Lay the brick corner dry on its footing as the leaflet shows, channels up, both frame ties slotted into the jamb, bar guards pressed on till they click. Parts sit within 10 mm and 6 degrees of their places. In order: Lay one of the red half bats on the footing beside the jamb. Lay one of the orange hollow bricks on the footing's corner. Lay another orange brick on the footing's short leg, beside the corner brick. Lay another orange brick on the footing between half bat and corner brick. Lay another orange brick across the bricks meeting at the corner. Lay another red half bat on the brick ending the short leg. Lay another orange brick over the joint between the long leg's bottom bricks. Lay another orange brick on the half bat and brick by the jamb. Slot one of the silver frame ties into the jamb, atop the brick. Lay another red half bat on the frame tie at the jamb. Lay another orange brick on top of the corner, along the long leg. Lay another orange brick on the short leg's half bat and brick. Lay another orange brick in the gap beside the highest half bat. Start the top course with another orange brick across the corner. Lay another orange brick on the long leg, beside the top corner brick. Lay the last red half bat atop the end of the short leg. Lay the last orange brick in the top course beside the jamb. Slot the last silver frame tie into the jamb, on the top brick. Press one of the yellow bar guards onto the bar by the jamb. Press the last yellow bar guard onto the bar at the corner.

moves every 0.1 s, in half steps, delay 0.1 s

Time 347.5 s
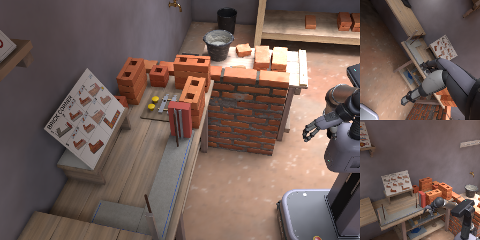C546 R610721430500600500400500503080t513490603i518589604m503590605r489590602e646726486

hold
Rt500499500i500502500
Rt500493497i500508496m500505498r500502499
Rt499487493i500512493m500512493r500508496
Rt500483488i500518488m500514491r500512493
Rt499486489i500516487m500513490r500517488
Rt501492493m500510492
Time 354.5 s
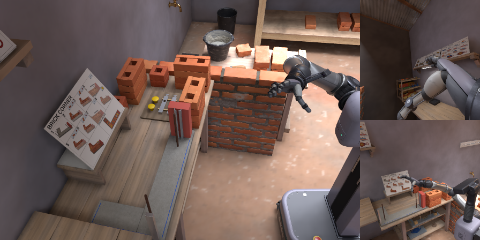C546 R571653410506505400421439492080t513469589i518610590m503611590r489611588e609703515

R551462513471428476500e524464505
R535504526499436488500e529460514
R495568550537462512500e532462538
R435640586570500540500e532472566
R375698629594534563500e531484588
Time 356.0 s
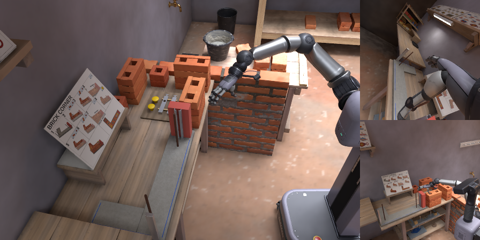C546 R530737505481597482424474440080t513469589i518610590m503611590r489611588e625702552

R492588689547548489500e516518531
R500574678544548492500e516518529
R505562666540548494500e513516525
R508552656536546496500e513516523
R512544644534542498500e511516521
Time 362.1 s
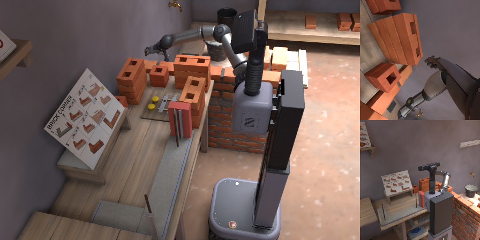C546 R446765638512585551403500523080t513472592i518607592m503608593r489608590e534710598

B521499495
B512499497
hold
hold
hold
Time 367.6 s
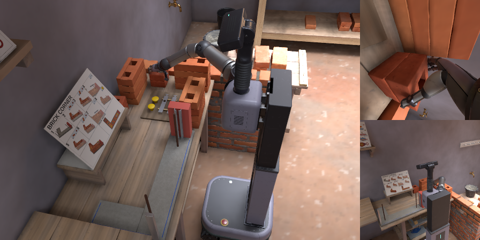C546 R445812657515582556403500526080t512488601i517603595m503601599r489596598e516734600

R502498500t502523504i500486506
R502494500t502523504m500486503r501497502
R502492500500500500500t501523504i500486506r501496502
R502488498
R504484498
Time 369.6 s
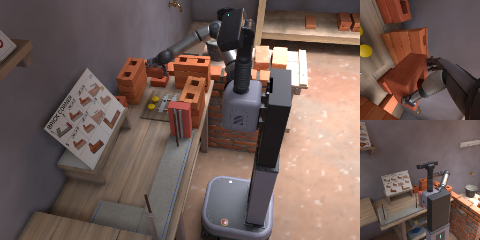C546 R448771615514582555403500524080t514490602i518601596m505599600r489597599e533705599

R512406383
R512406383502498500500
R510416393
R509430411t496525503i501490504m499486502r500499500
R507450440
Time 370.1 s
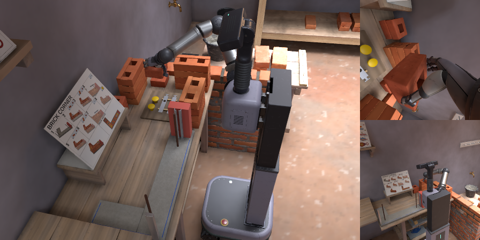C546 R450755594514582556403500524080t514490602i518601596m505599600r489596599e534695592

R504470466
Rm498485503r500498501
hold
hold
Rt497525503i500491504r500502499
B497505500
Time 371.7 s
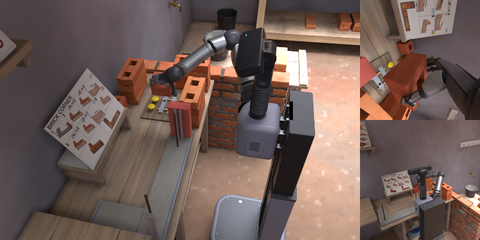C546 R464752547514582556403500524080t515490602i518601595m505599600r489595599e548693542

B468554499
Rt496525503r500498501 B471549499
B476542499
B481534499
Rr500501499 B486524499
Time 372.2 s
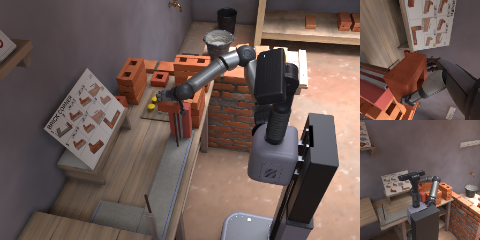C546 R473752519514582556403500525080t514490602i518601595m505599600r490594599e556693516

B492513499
hold
Rr500497501
hold
hold
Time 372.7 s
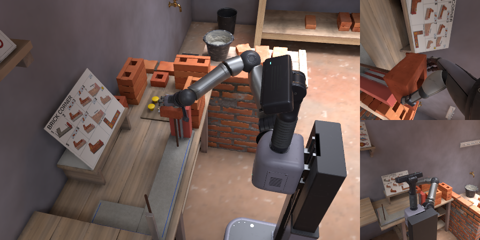C546 R474752515515582556403500525080t514490602i518601595m505599600r489594599e557693513

hold
Rt496524503i501492504m498483503r500502500
hold
hold
Rr500503499
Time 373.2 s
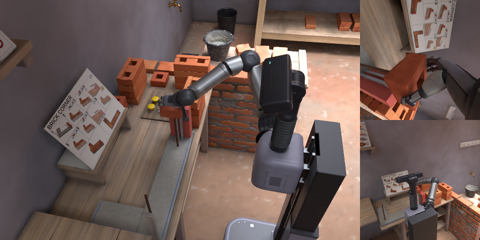C546 R474752514515582556403500525080t514490602i518601595m505599600r489594599e557693512

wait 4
Rt496525503r500499500
hold
hold
Ri501493503m498483503r500498501
R502496494502500500500
R503508484506498500500
R503528474512496497500r500502499
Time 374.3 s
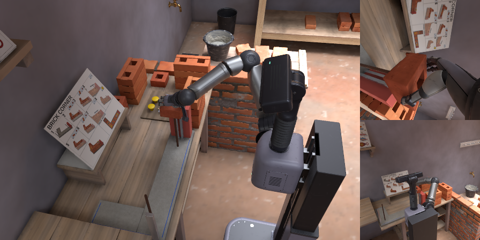C546 R474752514515582556403500525080t514489602i518601595m504599600r489594599e557693512

R503560474
R501588480
R501608490m498482503r500498501e450532503
R502616496e448542507
R504618496
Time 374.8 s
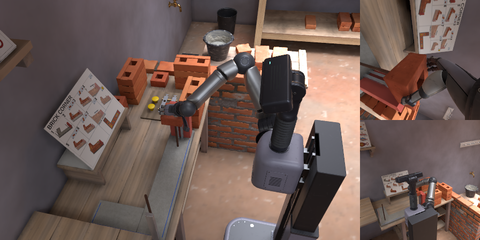C546 R474767511515579560403501523080t513490602i518601595m504599600r489595599e548697511

R504618496r500502499
R504618494
R502618496
R502618496r500499500e444568497
R502616496i501494503r500497501
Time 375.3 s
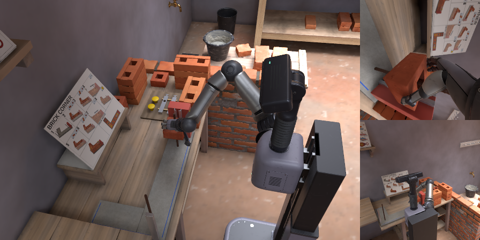C546 R474792511515579560403501524080t514489602i518601595m504599600r489596598e537707510

R504608498
R504598500
R504580502
R504562504t496524503r500501500
R504544502
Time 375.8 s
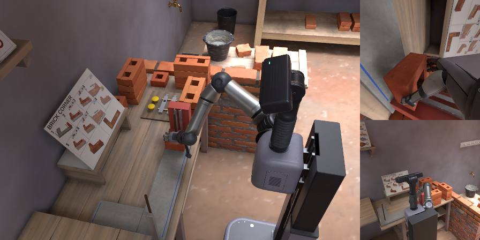C546 R474813512515579560403501524080t514489602i518601595m504599600r489593599e528720509

R504528500
R502514498r500502499
hold
R502498496
Rt497524503i501494503r500498501
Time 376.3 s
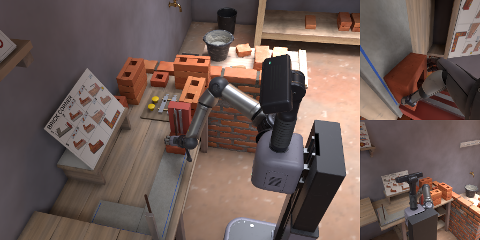C546 R475819512515579560403500523080t513489602i518601595m504599600r489596598e527723509

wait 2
R502500498t500512503i501497502m499491503r500500499
Rt501500500i501500500m501500500r500501499
Rt500498499i500501499m500501499r500503498
Rt499498499i500502498m500502498r500504498
Rt500497499m500503497r500505497
Rt502491496i501503498m500507494r500509494
Rt500488493i501505498r500509494
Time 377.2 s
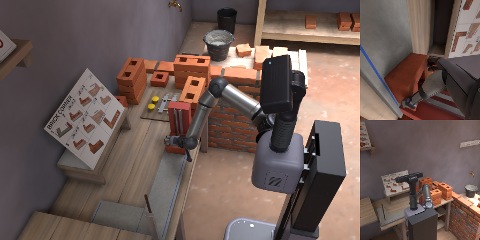C546 R475819512515579560403500523080t512485600i517604593m504602598r489599596e527723509

Ri500504498m499504497
Rt499493495i500503498r500503498
Rt500496497
R502486498i500501500
R502464498i500498502
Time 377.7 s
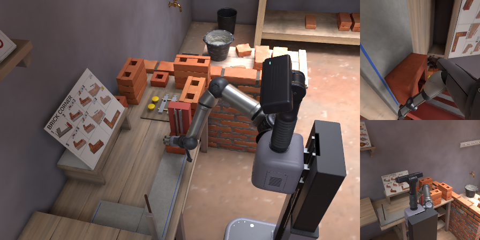C546 R475819512515579560403500523080t512472592i518610590m503608594r489607591e527723509

R500430498
R500396498e543434514
R500372498e555422515
R502360498e563418513
R502356502e569420510
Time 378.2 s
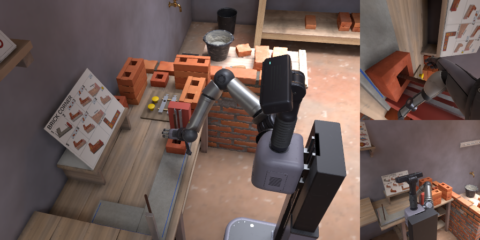C546 R475800512514579560403500523080t512471592i518607592m503608594r489607591e535710511

R500354506498500500500e575428510
R499362526492500502500e587444519
R499376556484502503500e598466535
R499404590474502505500e603496550
R496434618466502508500e597524559
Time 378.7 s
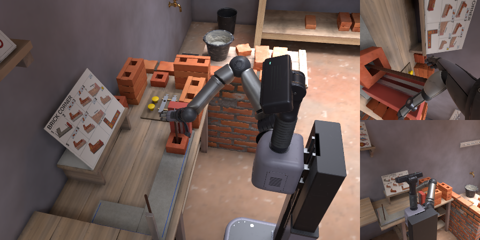C546 R475774519514583554403500524080t512471592i518607592m503608594r489608591e553700516

R497464636460502510500e587546559
R500482644459502512500e575560554
R508490644457502512500e565568549
R518492639455500512500
R527494631455500512500
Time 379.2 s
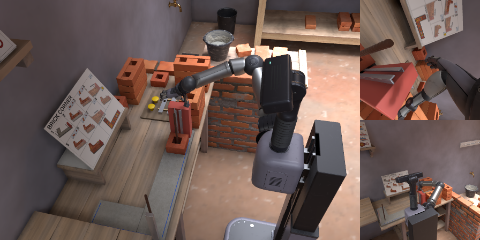C546 R475770546508596527403501525080t512471592i518607592m503608594r489608591e568711527

R537496620453500515500
R546496610453502515500
R555496597453502515500
R565496585453502513500
R574496572453500513500
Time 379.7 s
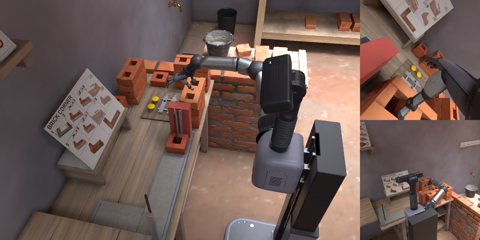C546 R484769567499600494403500526080t512471592i518607592m503608594r489608591e573722531

R579500562453500513500
R583510554455500512500
R572526540463502512500
R547540525474502507500
R525542511
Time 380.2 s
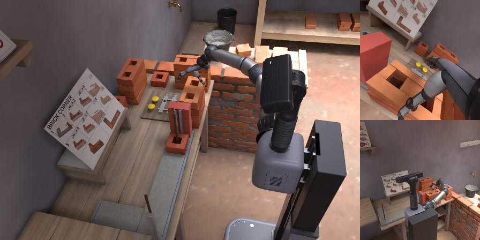C546 R498773577490594466404500526080t512471592i518607592m503608594r489608591e575729532

hold
R502514498
hold
hold
hold
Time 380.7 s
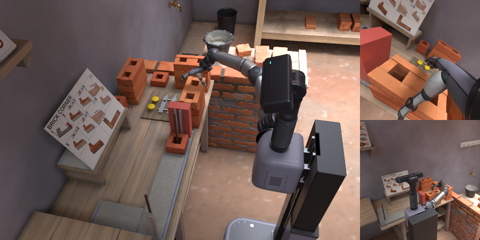C546 R499777578490593464404500527080t512471592i518607592m503608594r489608591e574730533

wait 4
R500518496
R498538494500500502500
R498554494
R500556496
R502540498
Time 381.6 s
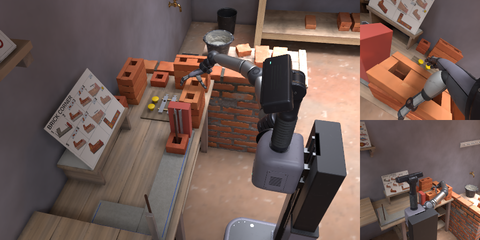C546 R499782577490593464404500527080t512471592i518607592m503608594r489608591e573732533

R502520498500500500500
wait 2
R500498496
hold
Rt500505503i500495504m500495504r500495504
hold
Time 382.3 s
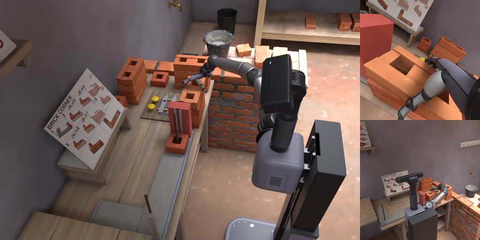C546 R499786577490593464404500527080t512472592i518607592m503608594r489607591e573733533

Ri500495504m500494504r500495504
Ri500495504m500494504r500500499
Rt500501501i500500499m500495503r500501499
Rt500501501i500500499m500499500
Rt500502502m500500499
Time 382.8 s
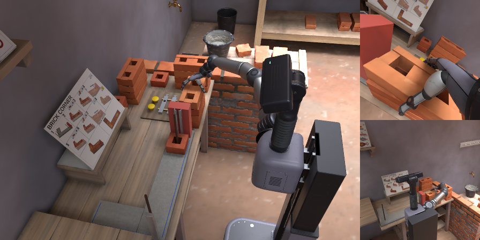C546 R499786577490593464404499527080t512477596i518603595m503601599r489605593e573733533

Rt500503502i500501499
Rt500503502
Rt500503502i500501500
Ri500502499m500499500
hold
Rm500499500
Rm500500501
Ri500498501m500499500
Rt501509503i499493504m500496501r500498501
Rt501522506i499487506m500492502r500496502
Rt502531506i499483507m500489503r500495502
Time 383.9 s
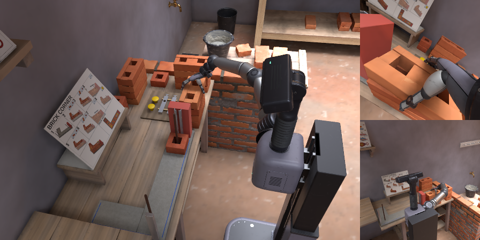C546 R499786577490593464404500527080t513484600i518602595m503601598r489605593e573733533

Rm500489503r500496502
R500498498t500526504i500484506m500488503
R500496498i500483506m500487503
R500494498r501496502
R500490498t499523504
R502486498
R502480498
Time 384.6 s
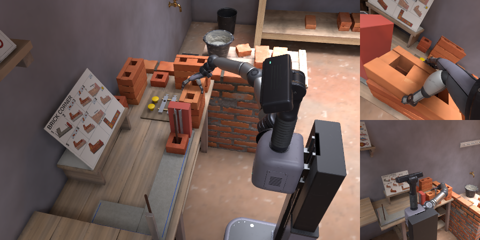C546 R499786577489593464404499527080t513491602i518600596m503600599r490602594e573733533

R502474496
R502458496
R500438494
R500406492
R499378490t503525504i500486505m501489502r499498501
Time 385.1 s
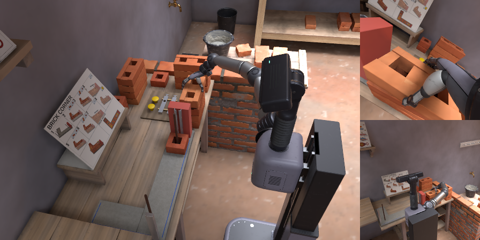C546 R499782578490593463404500527080t511489601i517599597m503599599r490601594e574731533

R497350480
R492346458
R484362429e530484498
R476394397e544502500
R469428375e544516502
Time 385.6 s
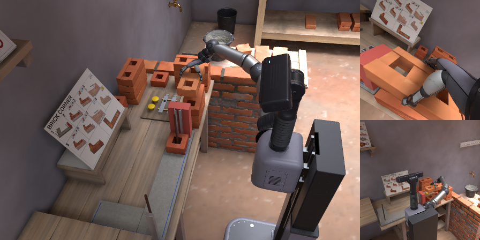C546 R497757571490593463404500526080t511489601i517599597m502599599r489601594e579726532

R465456364e540518500
R462476356
R460484352500498502500
R462488352
R462488352
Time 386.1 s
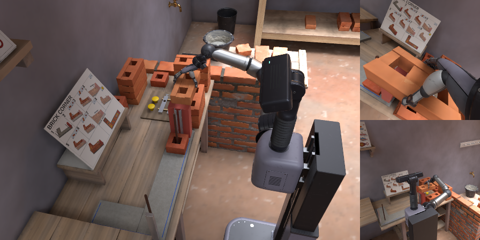C546 R489752544490593464404500526080t512489601i517599597m502599599r489601595e584729532

R462488352e488484499
R462488352
R462488354
R462490354
R462488354500498502500
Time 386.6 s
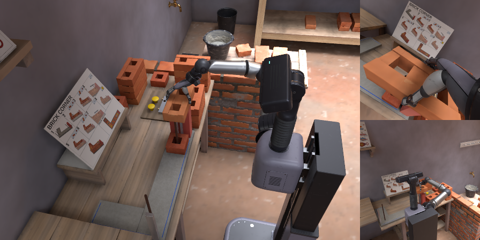C546 R480752516490593464403500526080t512489601i517599597m502599599r489601595e580723531

R462490354i502487505m502488503r499499501
R462490354e432430472
R462490356
R462488356r499497502
R462488354
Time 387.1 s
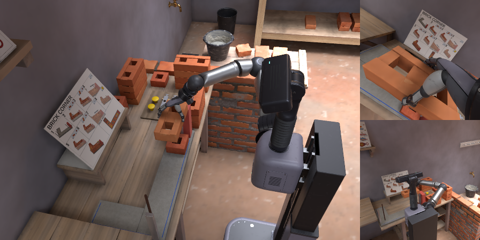C546 R472752487491593464403500525080t512489601i518599597m503599600r488601595e567709526

R460488354
R460490354
R460490356500498500500
R462490356
R462488356e414460401
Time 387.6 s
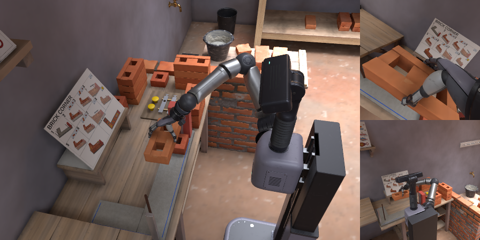C546 R463752458491593463403500524080t512489602i518599597m503599600r488601595e549695509

R462488356e418470396
R462488356e422480394
R462490358m500489502r501497501e428490390
R467488372e438496397
R474490393e451502415
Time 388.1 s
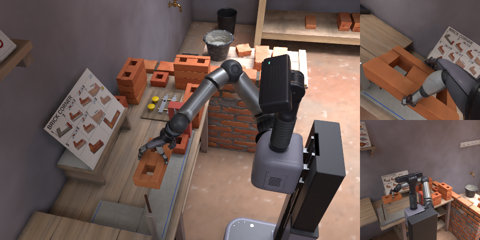C546 R454752430492593463403501524080t512489602i518599597m503599600r489600595e533691488

R484488427
R494488462
hold
hold
hold
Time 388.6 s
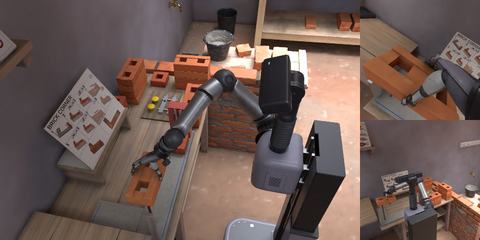C546 R451752418492593463403501524080t512489602i518599597m503599600r489600595e529691481

R502488502502500502500
hold
R504492500
R506510504504500504500
R506534506508500504500t501526504i500487504m501488502r500499501
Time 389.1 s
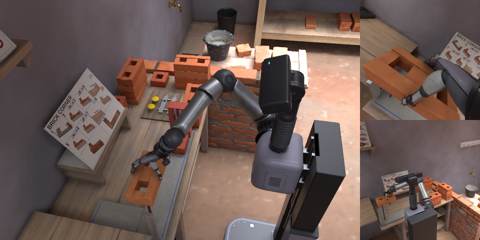C546 R451752418491593464403500524080t512489602i518599597m503599600r489600595e529691481

R506564506508500504500e485510481
R504588504e475520477
R506604502e467530478
R506612502e463538476
R506612500e459548480
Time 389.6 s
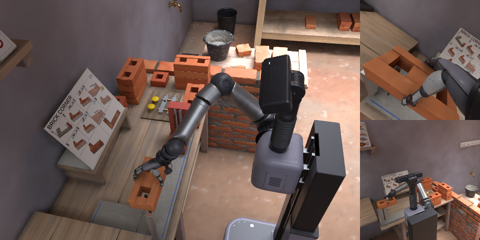C546 R451768419490594467403498524080t512489602i517599597m503599600r489601595e524695477

R506612500
R506610500
R504610502
R506610502
R506608500
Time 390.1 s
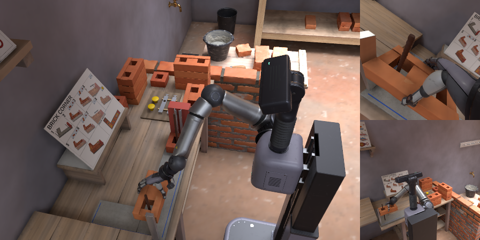C546 R451793419490594467403498524080t512489602i517599597m503599600r489601595e515709475

R506602500
R504590498
R504572496
R504554494
R504536496
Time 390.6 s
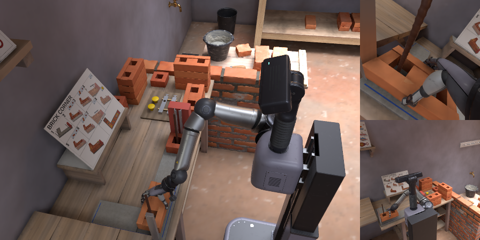C546 R451814418490594467403498524080t512489602i517599597m503599600r489601595e510724474

R504524498
hold
hold
hold
R502494500
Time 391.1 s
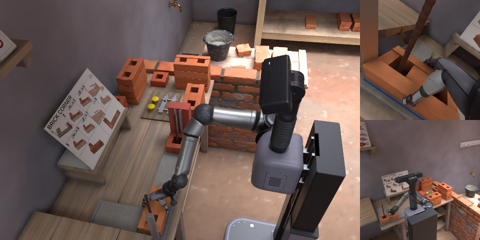C546 R451819418490594467403498524080t512489602i517599597m503599600r489601595e509728473

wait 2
R502502500t500513503i500494502m500494501r500499500
Rt500501500i500500501m500500501r500500501
Rt498499500i500502499m500502499r500502499
Rt500498499i500503498m500503498r500503498
Rt500497498i500504496m500504496r500503497
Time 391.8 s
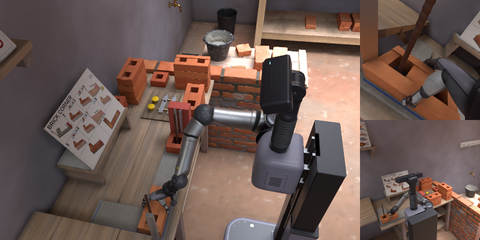C546 R451819418489594467403497524080t512486601i517601596m503600600r489602595e509728473

Rt500492496i500506496m500507495r500505496
Rt500489493i500506496m500506495
Rt500490494i500502499
hold
Rt500497498
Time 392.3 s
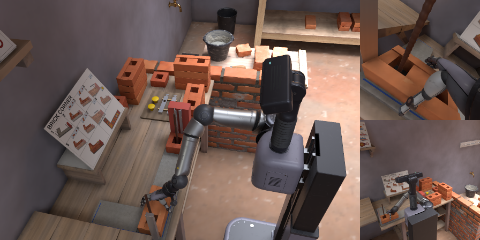C546 R451819418489594467403497524080t512473593i518607592m503608593r489608590e509728473

R502486498t500498498r501500500
R502464498
R502430498
R500396500e522414503
R502370498e532394500
R502356500e542386498
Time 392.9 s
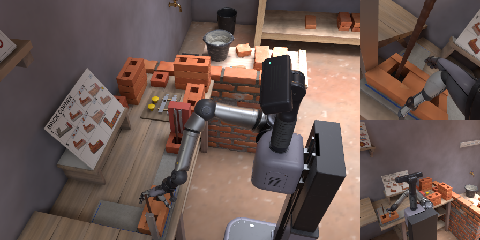C546 R451805418489594467403497524080t512472591i518607592m503608593r490608590e512717474

R502354504e552388501
R503354514
R504364536
R505378564
R505404594502500500500
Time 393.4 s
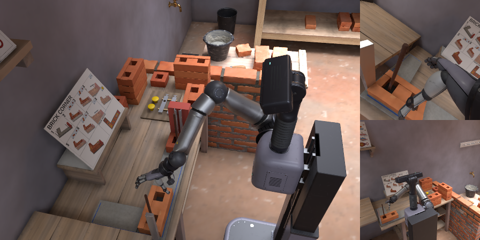C546 R451778422489594467403497524080t512472591i518607592m503608593r490608590e523697477

R506434618502500498500
R507458634504500498500e557484591
R508476640e553498595
R510486644504502498500e555508595
R510490644
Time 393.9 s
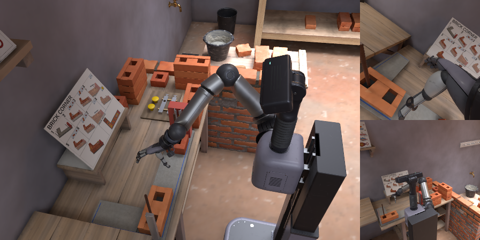C546 R453768448490594469403498524080t512472591i518607592m503608593r490608590e535693494

R514492643504502498500
R516490643
R520490643504500498500
R522490643504500498500e567544585
R526490643506500498500e570550580
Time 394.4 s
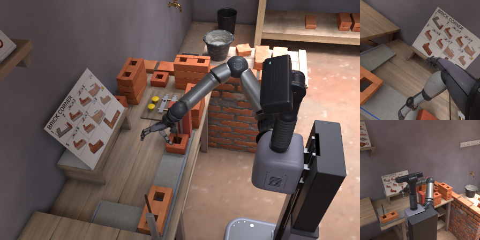C546 R456766477491595470403498525080t512472591i518607592m503608593r490608590e547698511

R530492643e570554574
R534490640e572554564
R538490638504500498500e569556556
R540488638
R544488638506500498500
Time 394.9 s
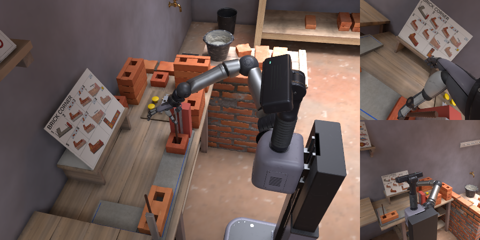C546 R462765506492596473403499525080t512472591i518607592m503608593r490608590e561709524

R547488636
R551490633506502498500
R555490631
R559490631504502498500
R565490629504500498500
